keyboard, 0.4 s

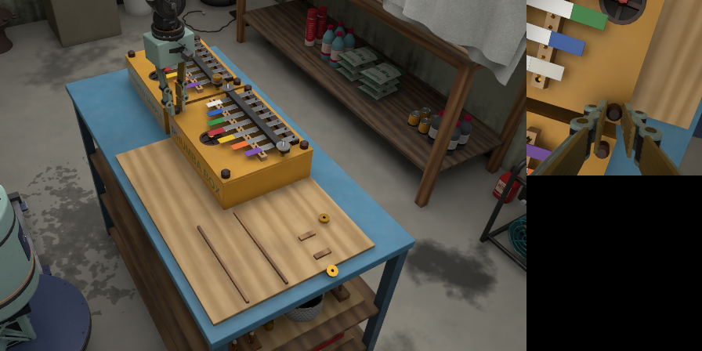R -238 926 1303, 0 100 0, -76 0 -65, 24. Base. Camera 1072, 2 68 73, 100 -3 0

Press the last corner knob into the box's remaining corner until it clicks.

> z11
